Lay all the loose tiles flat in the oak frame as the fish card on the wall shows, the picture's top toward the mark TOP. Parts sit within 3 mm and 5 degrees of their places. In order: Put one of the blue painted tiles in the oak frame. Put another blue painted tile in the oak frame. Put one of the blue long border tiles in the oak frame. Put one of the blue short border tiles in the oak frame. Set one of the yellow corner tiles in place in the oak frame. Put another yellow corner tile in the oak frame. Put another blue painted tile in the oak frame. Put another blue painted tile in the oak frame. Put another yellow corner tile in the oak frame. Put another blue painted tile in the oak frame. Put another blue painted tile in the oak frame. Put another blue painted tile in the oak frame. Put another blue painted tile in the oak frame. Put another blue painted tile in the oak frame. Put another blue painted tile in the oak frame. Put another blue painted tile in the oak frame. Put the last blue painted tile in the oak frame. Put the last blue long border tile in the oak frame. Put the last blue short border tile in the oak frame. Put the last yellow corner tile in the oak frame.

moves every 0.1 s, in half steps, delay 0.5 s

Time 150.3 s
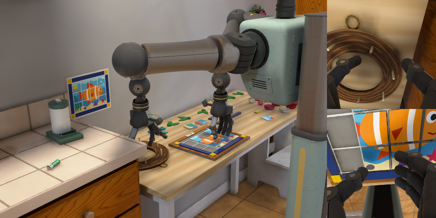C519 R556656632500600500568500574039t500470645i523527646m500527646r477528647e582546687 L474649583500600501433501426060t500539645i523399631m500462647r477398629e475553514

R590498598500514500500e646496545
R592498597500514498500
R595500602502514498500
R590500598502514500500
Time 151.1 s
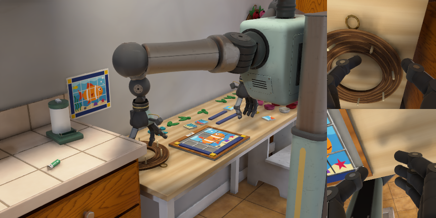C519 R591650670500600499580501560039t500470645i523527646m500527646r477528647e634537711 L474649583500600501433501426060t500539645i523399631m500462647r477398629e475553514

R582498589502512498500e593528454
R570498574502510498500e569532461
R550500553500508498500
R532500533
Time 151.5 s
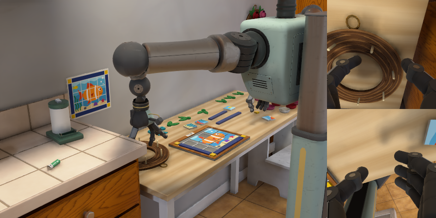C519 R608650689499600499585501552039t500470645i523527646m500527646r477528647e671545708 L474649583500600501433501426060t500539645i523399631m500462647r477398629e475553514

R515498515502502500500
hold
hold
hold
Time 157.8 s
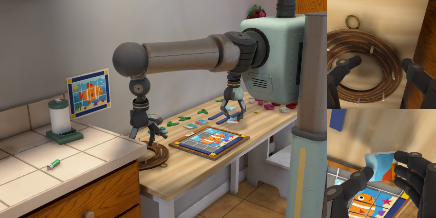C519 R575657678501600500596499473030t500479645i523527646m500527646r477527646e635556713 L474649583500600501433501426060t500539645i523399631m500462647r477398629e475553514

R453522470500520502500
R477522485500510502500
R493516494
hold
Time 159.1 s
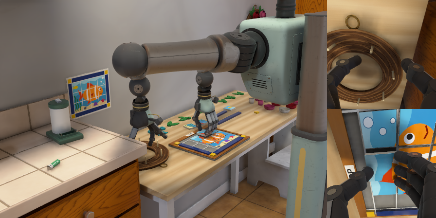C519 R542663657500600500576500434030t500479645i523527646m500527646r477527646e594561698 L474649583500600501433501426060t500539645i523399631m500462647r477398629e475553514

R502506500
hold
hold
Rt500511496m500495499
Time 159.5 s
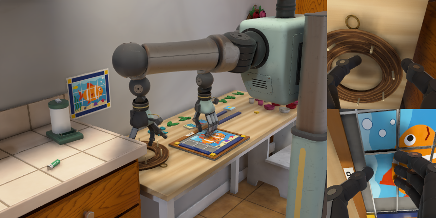C519 R542664657500600500575500434030t500479645i523527646m500527646r477527646e594562698 L474649583500600501433501426060t500539645i523399631m500462647r477398629e475553514

Rt500504498i500497499m500497499r500497499
R502498500t500496500i500499500m500499500r500499500
R502496500t500492500i500501500m500501500r500501500
R502486500t500492501m500501501
R504474501
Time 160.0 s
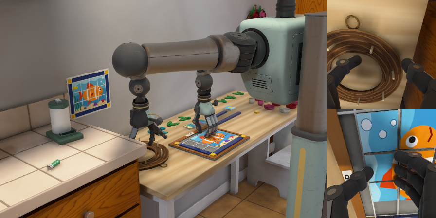C519 R542666657501600500575499434030t500479645i523527646m500527646r477527646e593563698 L474649583500600501433501426060t500539645i523399631m500462647r477398629e475553514

R507458506500504500500t500497500e507466506 Le499502504
R511446517500508500500e512442511
R520444539500518500500e532446521
R534450564500530500500e553446529
R544464591500540500500e570454535
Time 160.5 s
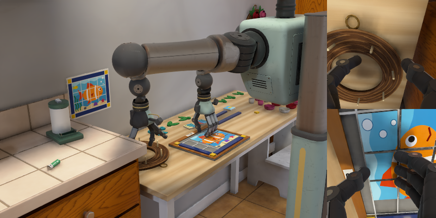C519 R542664658501600500575499434037t500473645i523527646m500527646r477527646e594562698 L474649583500600501433501426060t500539645i523399631m500462647r477398629e475553514

R550478611500548500500e584470538
R556492614500552500500e587490534
R556498616500552502500
R555498618500554500500
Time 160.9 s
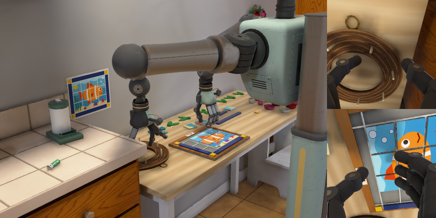C519 R545654663501600500568499427039t500471645i523528646m500528647r477527646e597552700 L474649583500600501433501426060t500539645i523399631m500462647r477398629e475553514

R556498616500552500500
R556498616502552500500
R557500618502554500500
R556498616500552500500e544504505
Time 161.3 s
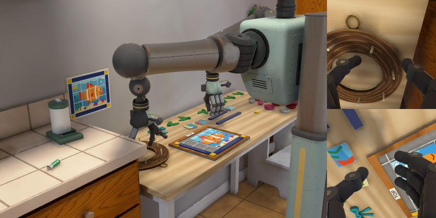C519 R556650687501600500537499407039t500471645i523528646m500528647r477528646e615546708 L474649583500600501433501426060t500539645i523399631m500462647r477398629e475553514

R557498618500554500500e532504503
R555498618502552500500e524506501
R554500611502550500500e512512500
R550496604502548500500e502512500
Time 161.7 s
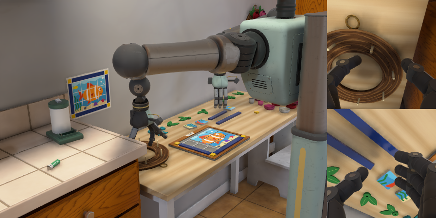C519 R566650709500600499503499400039t500471645i523528646m500528647r477528646e633547713 L474649583500600501433501426060t500539645i523399631m500462647r477398629e475553514

R543498589502542500500e492510500
R530500561502528500500
R517498534502516500500
R509498514
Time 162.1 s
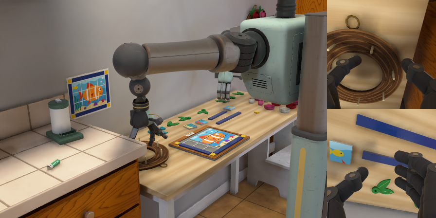C519 R579650738500600499460499409039t500471645i523528646m500528647r477528646e642548713 L474649583500600501433501426060t500539645i523399631m500462647r477398629e475553514

R503498505
R500498500500500500500
R500498498
R500500498
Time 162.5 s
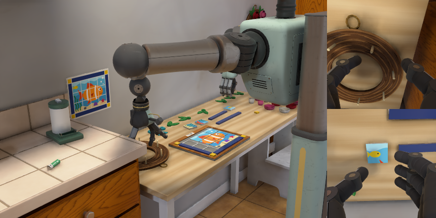C519 R587650754500600500437500423039t500471645i523528646m500528647r477528646e642550713 L474649583500600501433501426060t500539645i523399631m500462647r477398629e475553514

R500514498
R500532498
R502548498500502500500
R500556500
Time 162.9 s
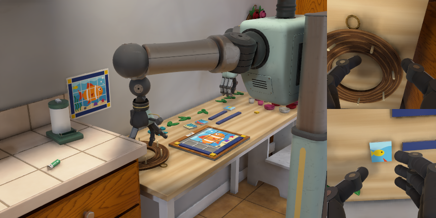C519 R588650756500600500435500424039t500471645i523528646m500528647r477528646e642551713 L474649583500600501433501426060t500539645i523399631m500462647r477398629e475553514

R500556500
R500550498
R502536498502502500500
R500524498
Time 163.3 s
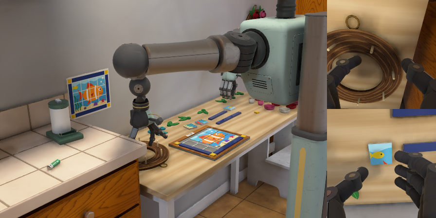C519 R588653756500600500435500424039t500471645i523528646m500528647r477528646e641553714 L474649583500600501433501426060t500539645i523399631m500462647r477398629e475553514

R500510498
hold
hold
Rt500501500i500499500m500498499r500499500
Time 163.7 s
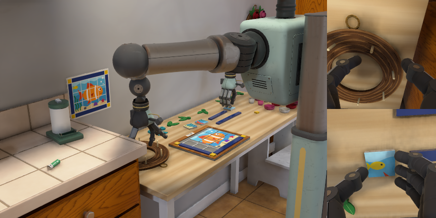C519 R588667756500600500434500425039t500471645i523528646m500528647r477528646e638559713 L474649583500600501433501426060t500539645i523399631m500462647r477398629e475553514

Rt500505500i500496500m500499499r500496500
Rm500499500
Ri500501500r500496500
Rt500505500m500501500r500495500
Rt500505500
Rr500495500
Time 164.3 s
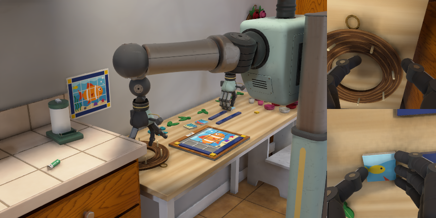C519 R587669756500600500434500425039t500471645i523527646m500527647r477527646e637561713 L474649583500600501433501426060t500539645i523399631m500462647r477398629e475553514

Rt500499500r500495500
Rt500503499i500499500m500499500r500498499
Rt500508498i500496500m500496500r500496499
Rt500513496i500494499m500494499r500494498
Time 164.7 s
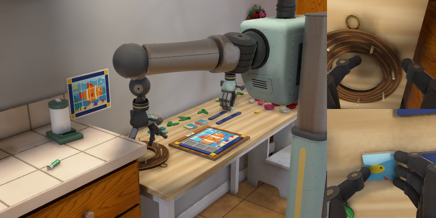C519 R587668756500600500434500425034t500475645i523527646m500527647r477524646e637561713 L474649583500600501433501426060t500539645i523399631m500462647r477398629e475553514

Rt500513496i500494499m500494499r500493498
hold
hold
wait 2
R502492498
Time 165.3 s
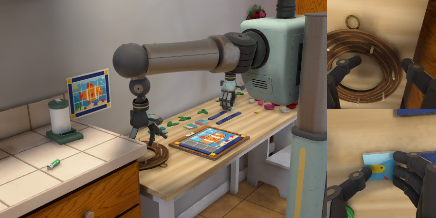C519 R587668756500600500434500425030t500476645i523525646m500525646r477524647e638561713 L474649583500600501433501426060t500539645i523399631m500462647r477398629e475553514

R503478496500498500500
R498460491500494500500
R494452480500488500500
R480454457500470500500e504462501
R467464432500450500500
R452478406500430498500
R447492391500418498500
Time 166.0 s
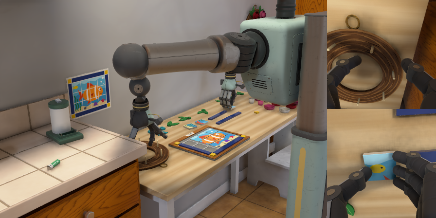C519 R587665756500600500435500424030t500477645i523525646m500525646r477525647e638560713 L474649583500600501433501426060t500539645i523399631m500462647r477398629e475553514

R441498383500412500500
R441500381500412500500
R437498379500410500500e438486491
R439498381500412500500e429484487
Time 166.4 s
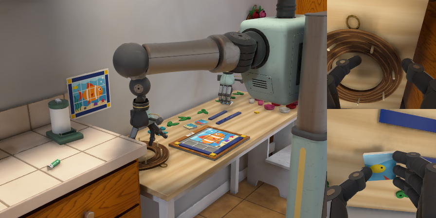C519 R582657745500600500458500409030t500477645i523525646m500525646r477525647e641553714 L474649583500600501433501426060t500539645i523399631m500462647r477398629e475553514

R441500383500412500500e422484482
R439500379498410500500
R439498379498410500500
R439498381500410500500
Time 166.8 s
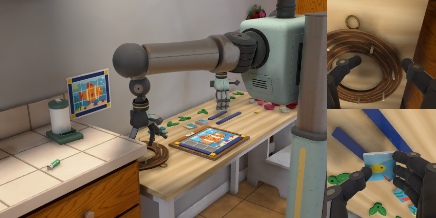C519 R570657723500600501515501401030t500477645i523525646m500525646r477525647e634550713 L474649583500600501433501426060t500539645i523399631m500462647r477398629e475553514

R441498379500410500500
R441498379500410500500e403488445
R441498381500412502500e403488435
R441500381500410502500e407490427
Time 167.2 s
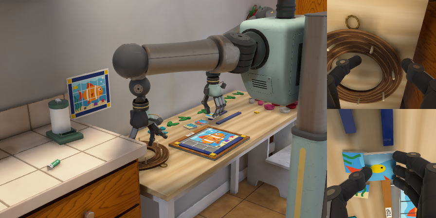C519 R555657694500600500579500439030t500477645i523525646m500525646r477525647e618546709 L474649583500600501433501426060t500539645i523399631m500462647r477398629e475554514

R444500386500412500500
R447502393500418500500
R455512411500434502500
R468522436500450502500
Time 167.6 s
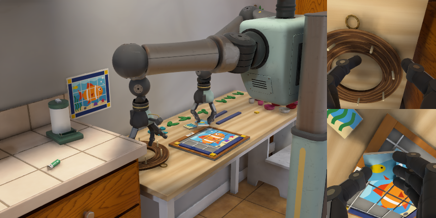C519 R541657668500600500600500503030t500477645i523525646m500525646r477525647e598544700 L474649583500600501433501426060t500539645i523399631m500462647r477398629e475553514

R485522464500472502500
R495518485498488502500
R501508496
R502502498500500500500
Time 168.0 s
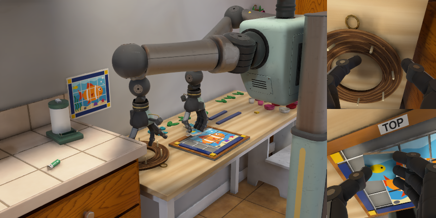C519 R529657647500600500583499556030t500477645i523525646m500525646r477525647e578542683 L474649583500600501433501426060t500539645i523399631m500462647r477398629e475553514

hold
hold
hold
hold
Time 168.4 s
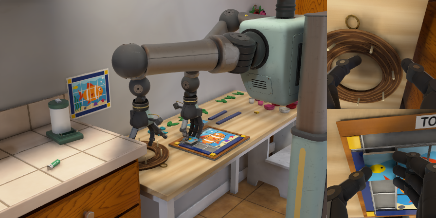C519 R525662637500600499566501575030t500477645i523525646m500525646r477525647e572545675 L474649583500600501433501426060t500539645i523399631m500462647r477398629e475553514

R504498503
hold
R504498501
hold
hold
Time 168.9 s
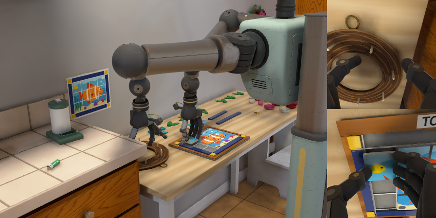C519 R524662637500600500566500575030t500477645i523525646m500525646r477525647e571545674 L474649583500600501433501426060t500539645i523399631m500462647r477398629e475553514

R502502500
R502506500
R502512500
R502514500
R502512500
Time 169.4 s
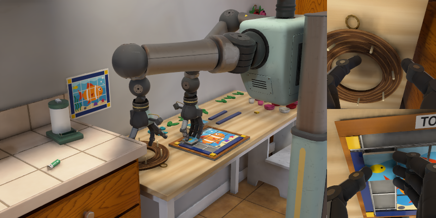C519 R525662637500600500566500575030t500477645i523525646m500525646r477525647e572545675 L474649583500600501433501426060t500539645i523399631m500462647r477398629e475553514

R502508500e498516500
Re501514504
hold
hold
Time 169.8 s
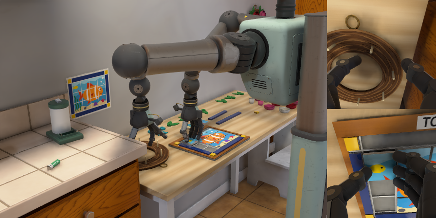C519 R525665637500600500566500575030t500477645i523525646m500525646r477525647e571546674 L474649583500600501433501426060t500539645i523399631m500462647r477398629e475553514

Rt500511496i500497499r500493498
Rt500504498i500499499m500499499r500497499
R502498500t500497500i500502500m500502500r500501500
R502496500t500494500m500503500r500503500
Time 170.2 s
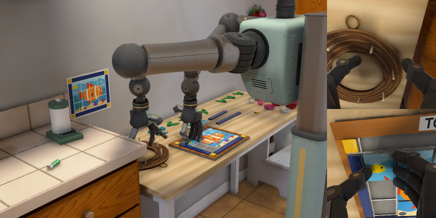C519 R525666637500600500566500575030t500477645i523525646m500525646r477525647e571549675 L474649583500600501433501426060t500539645i523399631m500462647r477398629e475553514

R502486500t500494501i500503501m500503501
R504474501
R507458508t500498500
R508446518
R515444544500504500500
R522450570500506500500
R530464600500508500500
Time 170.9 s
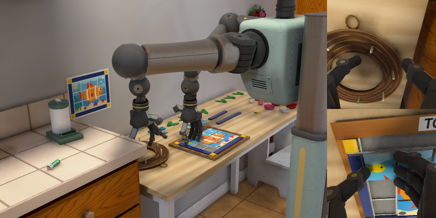C519 R524665638500600500566500575036t500473645i523526646m500527646r477526646e572548675 L474649583500600501433501426060t500539645i523399631m500462647r477398629e475553514

R536480620500510500500
R540492631500512500500
R541498629500510500500
R538498631502510498500
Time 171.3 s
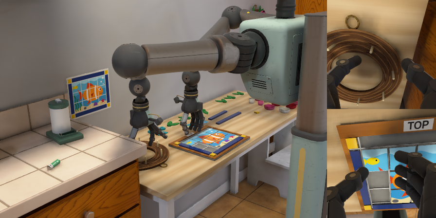C519 R525656640500600500566500575039t500471645i523528647m500528647r477528646e576541679 L474649583500600501433501426060t500539645i523399631m500462647r477398629e475553514

R537496628502512498500
R535498618500510500500e554514536
R532498601500508500500e545518530
R523500568502506500500e525510516
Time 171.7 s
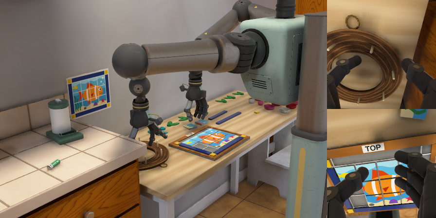C519 R533650667500600500572500569039t500471645i523528647m500528647r477528646e590536692 L474649583500600501433501426060t500539645i523399631m500462647r477398629e475553514

R514498542502504500500
R507498518
hold
hold
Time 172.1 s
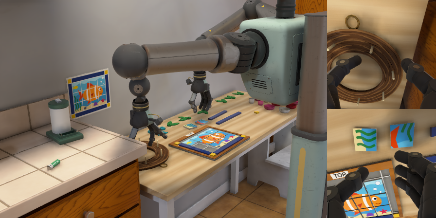C519 R541650694500600500577500563039t500471645i523528647m500528647r477528646e603536701 L474649583500600501433501426060t500539645i523399631m500462647r477398629e475553514

hold
hold
hold
R503498496
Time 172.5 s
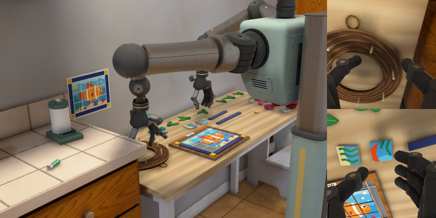C519 R544650705500600500579500561039t500471645i523528647m500528647r477528646e608538704 L474649583500600501433501426060t500539645i523399631m500462647r477398629e475553514

hold
hold
hold
R502516500e497522504
R502534502500496502500e496542507
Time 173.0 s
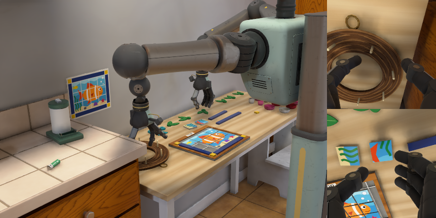C519 R544650705500600501579499561039t500471645i523528647m500528647r477528646e608538704 L474649583500600501433501426060t500539645i523399631m500462647r477398629e475553514

R504548503498494502500e493542505
R505556505498494500500e489542502
R504556503500496500500
R504550501500496502500
R504536501
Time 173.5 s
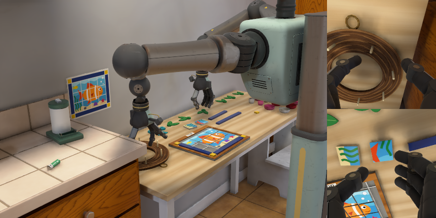C519 R544650704500600501579499561039t500471645i523528647m500528647r477528646e608539704 L474649583500600501433501426060t500539645i523399631m500462647r477398629e475553514

R502524500
R502512500
hold
Rm500499500
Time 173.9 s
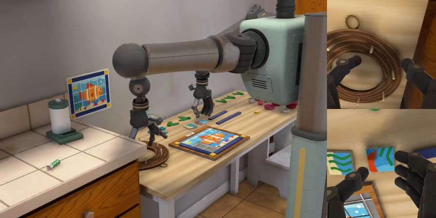C519 R544663705500600499577500564039t500471645i523528647m500528647r477528646e606548705 L474649583500600501433501426060t500539645i523399631m500462647r477398629e475553514

hold
Rt500501500
Rt500504500
hold
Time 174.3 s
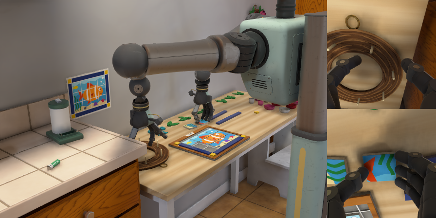C519 R544669705500600499576501565039t500471645i523528647m500528647r477528646e605552705 L474649583500600501433501426060t500539645i523399631m500462647r477398629e475553514

Rt500504500
Rt500505500
hold
Rt500505500
Rt500505500
Rt500505500
Rt500505500
Rt500501500
Rt500505498i500497499m500496499r500497499
Rt500506498i500496499
hold
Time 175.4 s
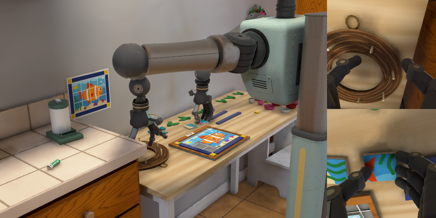C519 R544668705499600499576501565034t500476645i523528647m500528647r477528646e605552705 L474649583500600501433501426060t500539645i523399631m500462647r477398629e475553514

Rt500507498
Ri500497500m500496500r500497500
Rt500508497m500496499
Rt500509497i500496499m500496499r500497500
hold
R504500501t500511496i500496499m500495499r500496499
R504492501
R504478499500502500500t500513496i500495499
R503460495500506500500
R501452486500514500500
R498456469500532500500
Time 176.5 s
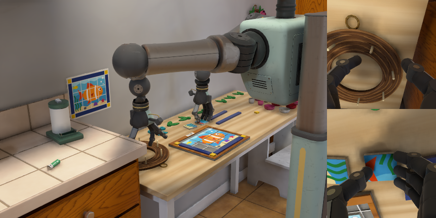C519 R544668705500600499576501565030t500477645i523526646m500526646r477526646e605552705 L474649583500600501433501426060t500539645i523399631m500462647r477398629e475553514

R496464450500552500500
R495480434500574500500
R494492421498588500500
R492498412498596500500e477524491
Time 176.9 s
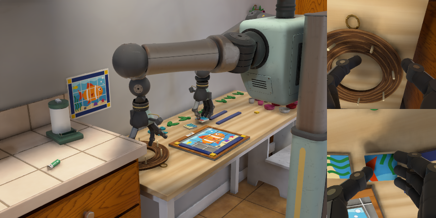C519 R544664705500600499577501563030t500478645i523526646m500526646r477527646e606549705 L474649583500600501433501426060t500539645i523399631m500462647r477398629e475553514

R490500412498598500500e468524485 Le498494508
R492500412500598500500
R492498412500598500500
R493500415498598500500
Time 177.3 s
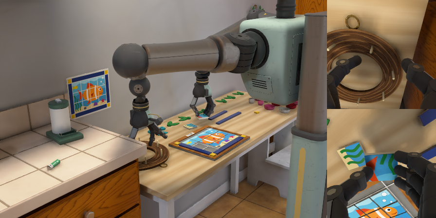C519 R543657695499600500595501531030t500478645i523527646m500527646r477527646e607548705 L474649583500600501433501426060t500539645i523399631m500462647r477398629e475553514

R491500414498598500500e455516472
R492500412498598500500e448498467
R491498414500596500500e447492462
R491498414500596500500e444484456 Le499506504
